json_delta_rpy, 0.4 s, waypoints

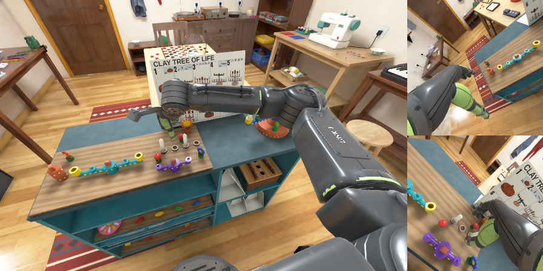R 536 -28 133, 1 -2 -100, 98 20 0, 58, tips 15 10 124, 24 83 125, 7 84 125, -10 40 66, -21 39 59. L 377 399 265, 1 0 -100, -100 0 -1, 96, tips 15 12 123, 21 -106 124, 4 -106 125, -13 -107 122, -28 -104 102. Base. Camera 99 -22 533, 67 -21 -71, -30 -95 0

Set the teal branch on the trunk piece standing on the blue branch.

{"right": {"position": {"x": -9.2, "y": 147.6, "z": -23.2}, "rotation": {"roll": 0.2, "pitch": -0.1, "yaw": 11.9}, "thumb": {"thumb_x": 0.1, "thumb_y": 0.1, "thumb_z": 0.0}, "index": {"index_x": 0.0, "index_y": 0.2, "index_z": 0.0}, "middle": {"middle_x": 0.0, "middle_y": 0.1, "middle_z": 0.0}, "ring": {"ring_x": 0.0, "ring_y": 0.0, "ring_z": 0.1}, "little": {"little_x": -0.6, "little_y": 0.0, "little_z": 0.2}}, "left": {"position": {"x": 0.2, "y": -0.1, "z": -0.2}}, "base": {"forward": 0.0, "left": 0.2, "turn_left": 0.0}}
